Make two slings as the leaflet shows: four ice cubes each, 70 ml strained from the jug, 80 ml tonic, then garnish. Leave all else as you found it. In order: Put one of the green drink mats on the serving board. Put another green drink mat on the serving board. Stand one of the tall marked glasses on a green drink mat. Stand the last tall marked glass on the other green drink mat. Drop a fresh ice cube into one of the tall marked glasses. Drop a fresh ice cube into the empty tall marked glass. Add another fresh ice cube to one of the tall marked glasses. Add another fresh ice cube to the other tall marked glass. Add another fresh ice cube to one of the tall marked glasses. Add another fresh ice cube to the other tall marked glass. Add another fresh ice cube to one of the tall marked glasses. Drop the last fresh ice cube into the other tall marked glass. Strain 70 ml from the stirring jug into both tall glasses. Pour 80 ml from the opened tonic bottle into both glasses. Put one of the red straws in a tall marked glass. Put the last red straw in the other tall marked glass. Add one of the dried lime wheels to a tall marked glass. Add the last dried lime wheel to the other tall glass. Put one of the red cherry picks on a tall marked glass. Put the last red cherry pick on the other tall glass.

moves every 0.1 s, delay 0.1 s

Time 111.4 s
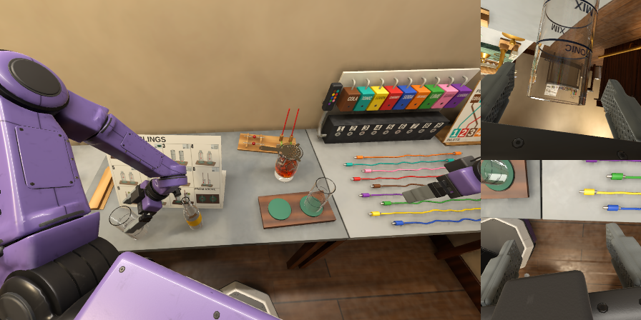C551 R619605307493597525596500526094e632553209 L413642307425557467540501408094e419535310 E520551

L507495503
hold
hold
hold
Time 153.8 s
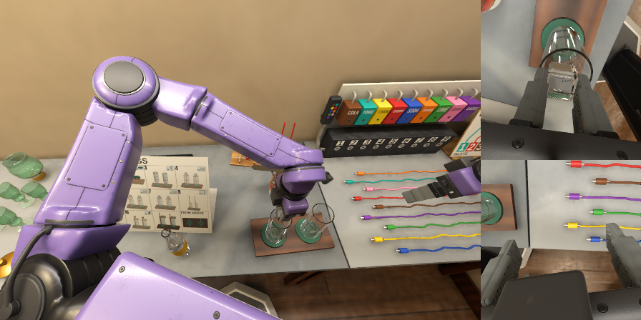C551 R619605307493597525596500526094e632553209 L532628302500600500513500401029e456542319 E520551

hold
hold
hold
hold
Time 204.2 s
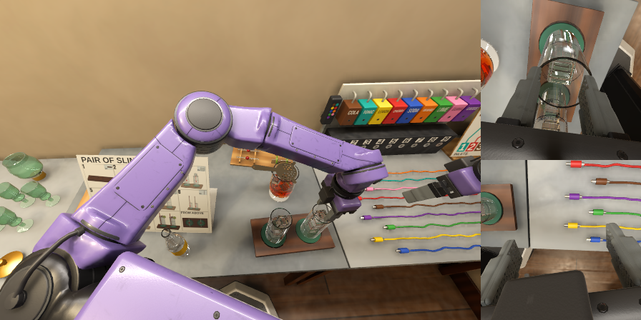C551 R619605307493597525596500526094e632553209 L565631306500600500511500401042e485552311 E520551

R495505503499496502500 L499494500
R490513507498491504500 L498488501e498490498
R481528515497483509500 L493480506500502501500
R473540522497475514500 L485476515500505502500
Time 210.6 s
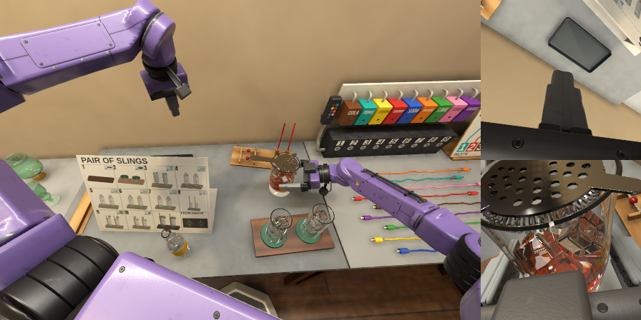C551 R539641345409537516520505598093e611589262 L455578358491598517413500451000e398534293 E520551

R488439489493498499500 L563480483489501494500
R488440488493497499500 L572491483489501494500
R489444485493497499500 L576497482490501494500
R490452477492498499500e509474491 L576500480490502494500
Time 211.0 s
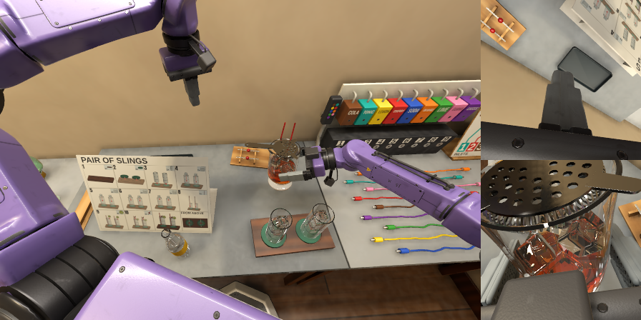C551 R535622342409541511517513598093e615575261 L475569352498600504412500452000e411526298 E520551

R492461467492498499500e513477484 L574500475490502494500
R495472455493498499500 L567500465489502494500
R498480446493497499500 L560500454489501494500
R499487440493497499500 L551500442489501494500
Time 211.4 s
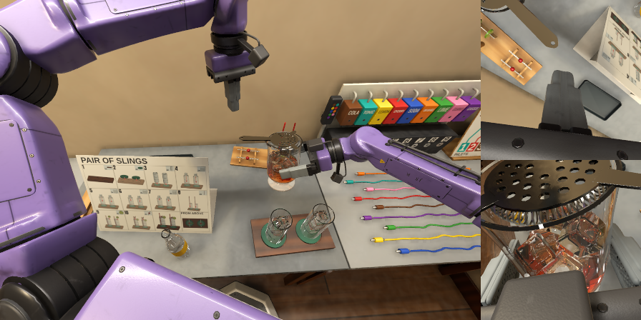C551 R532608332410543505516522596093e619566256 L500569345503600492411499454000e427524305 E520551

R499489438492497498500 L543499434490501494500
R499492437492497498500 L538500429489502493500
R500493438492497498500 L536500427489502493500
R504498440492497498500 L535505430489501494500
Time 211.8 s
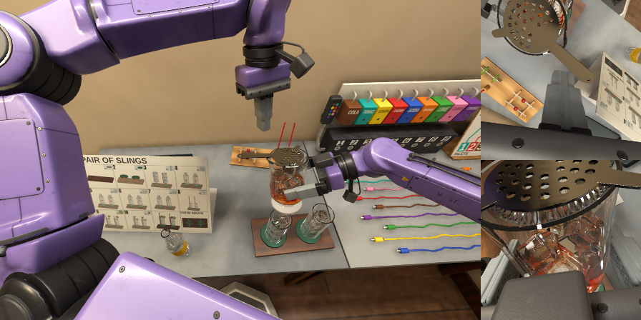C551 R531604312411546498514530594093e626561244 L516568324510597479410500456000e432525307 E520551

R511504444492497498500 L533512436489501494500
R519512449492497498500 L528526447489501495500
R525519453492498498500 L524540459488501494500
R526527459493498498500 L518556472488501494500e506527520
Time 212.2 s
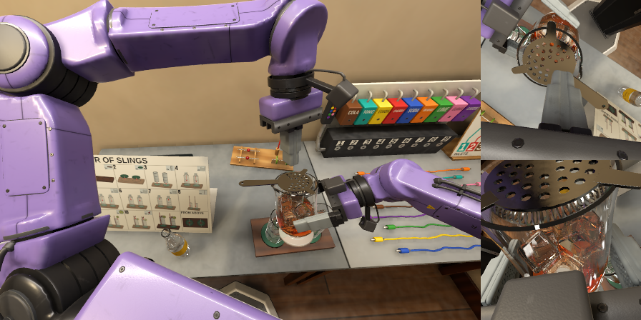C551 R535606291413549491512539591093e632561228 L529574301516593466409500458000e437529312 E520551

R522533465492497498500e507517473 L514566482488501494500
R514540473492497498500 L511571487489501495500
R506544482492497498500 L509569490490501495500
R499543490493498498500 L507555492492501496500
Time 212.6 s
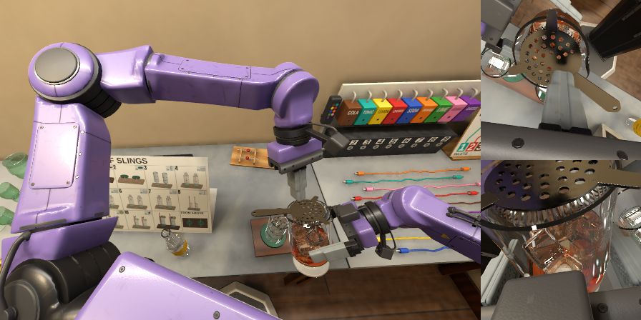C551 R542617280415550485511545588093e633565221 L534592295520587455409500459000e439538317 E520551

R495537495495498498500 L504540495494500497500
R494527497496499498500 L502522497497500498500
R496517498
R498508498
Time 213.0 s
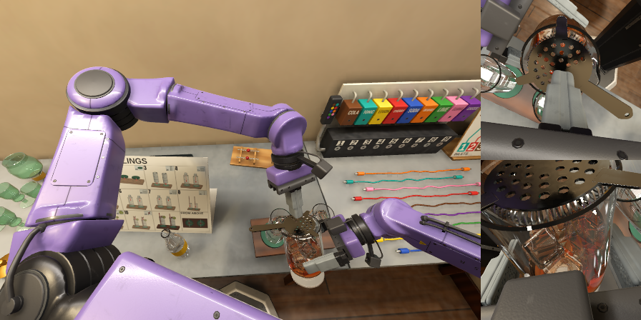C551 R541630277416551480510551585093e633568226 L536608292523582447408500460000e441547321 E520551

hold
hold
hold
hold
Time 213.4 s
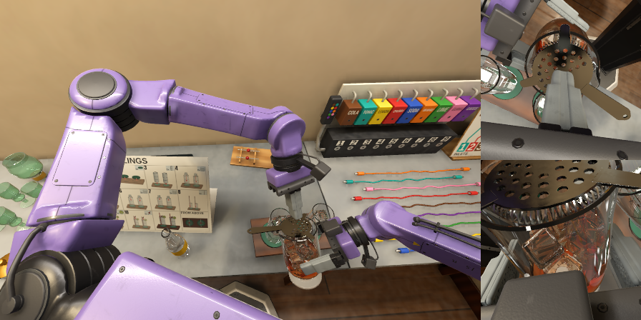C551 R540633277417552479511552585093e632568228 L536609293523582448408500460000e441548322 E520551

hold
R500498499499500501500
hold
hold
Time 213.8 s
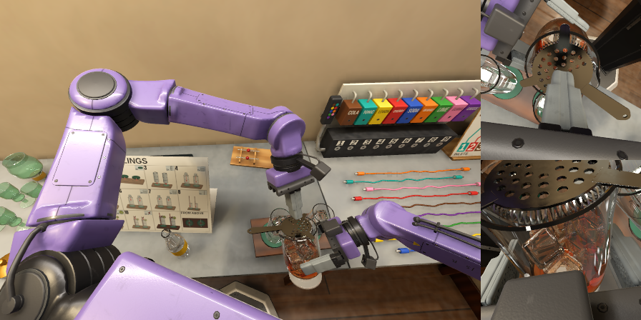C551 R541633277417551479511552585093e632568228 L536609293523582448408500460000e441548321 E520551

R500498500
hold
hold
hold
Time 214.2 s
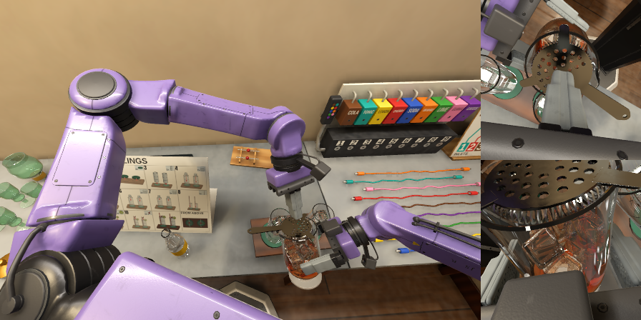C551 R541633277417551479510552585093e632568228 L536609293523582448408500460000e441548321 E520551

hold
hold
hold
hold
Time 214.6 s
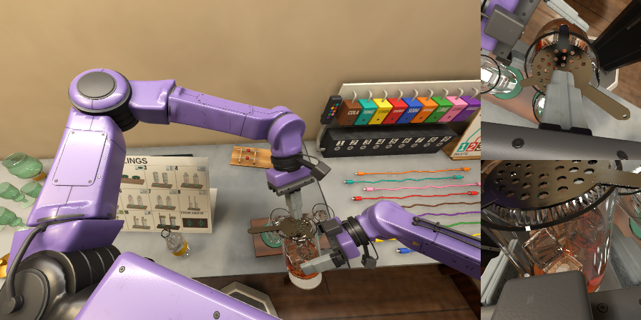C551 R541633277417551479510552585093e632568228 L536609293523582448408500460000e441548321 E520551

hold
hold
hold
hold
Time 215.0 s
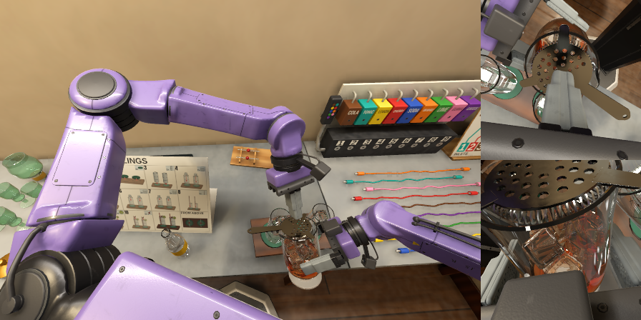C551 R541633277417551479510552585093e632568228 L536609293523582448408500460000e441548321 E520551

hold
hold
hold
hold
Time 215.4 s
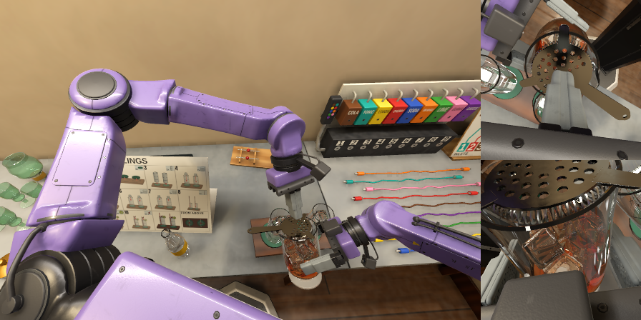C551 R541633277417551479510552585093e632568228 L536609293523582448408500460000e441548321 E520551

hold
hold
hold
hold
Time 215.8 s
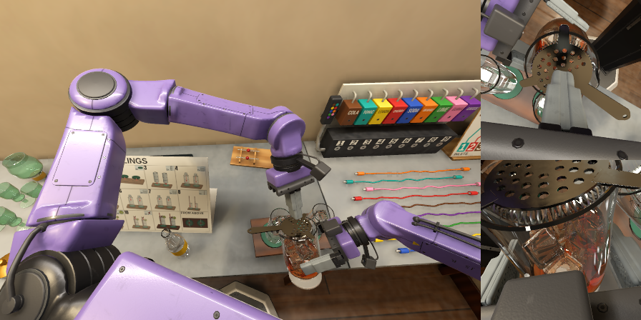C551 R541633277417551479510552585093e632568228 L536609293523582448408500460000e441548321 E520551

R500496500498500500500 L498503499500497500500
R499494500495500499500 L498506499500496500500
R498490501489501498500 L497509501500498500500
R497488501485501496500 L498510503500501500500
